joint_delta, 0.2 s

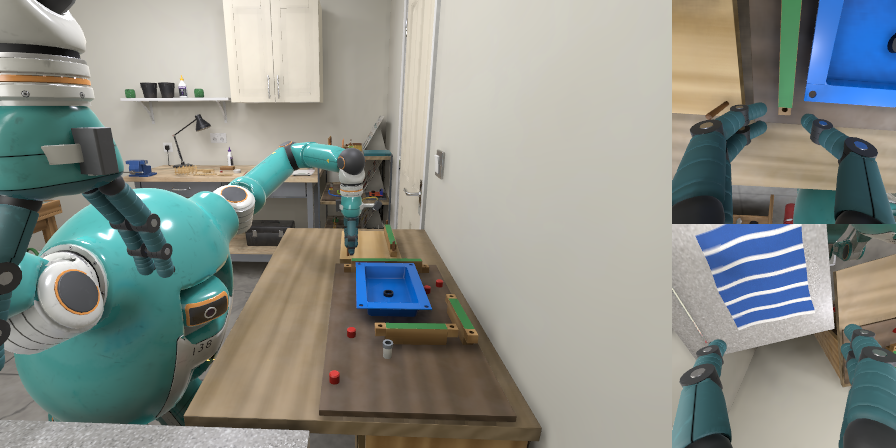R joints 49 140 1 102 -36 107 113, 300 -366 311, 0 0 -100, 0 100 0, 126, tips 0 -75 146, 12 74 147, -12 74 147. L joints 91 111 -55 127 -69 90 -35, 360 363 90, 1 1 -100, 23 -97 -1, 38, tips 0 28 145, 12 -27 146, -12 -27 146. Torso joints 418. Base. Camera 557 -568 454, -24 92 -30, 97 25 0

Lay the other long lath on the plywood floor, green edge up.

R499500501500500500500500 L484497491502489479498499t500500500i500500500m500500500
